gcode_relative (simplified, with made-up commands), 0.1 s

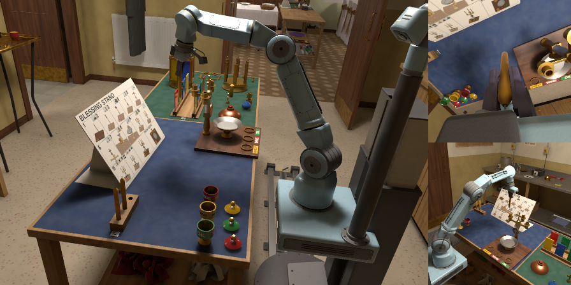R 609 -141 348, 20 -4 -98, -22 -98 0, 12. Base. Camera 331 1065 731, 9 -87 -48, -99 -14 6

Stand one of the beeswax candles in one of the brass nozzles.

G91 G1 X-4.4 Y-26.1 Z5.3 A0.2 B0.0 C-0.8 S6.5
